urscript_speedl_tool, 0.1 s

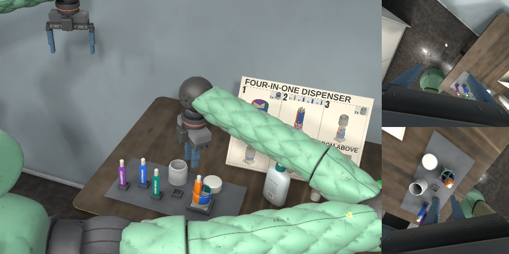R 42 730 899, 0 100 0, 45 0 -89, 26. L -340 567 1221, 0 100 0, 100 0 6, 110. Camera 1661, 3 57 82, 100 -5 0

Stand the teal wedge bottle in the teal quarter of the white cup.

speedl(in_tool([-0.031, -0.030, -0.003, 0.00, 0.00, 0.00]), a=5) # right
rq_move(196) # right
speedl(in_tool([-0.006, -0.003, -0.005, 0.00, 0.00, 0.00]), a=5) # left
rq_move(0) # left
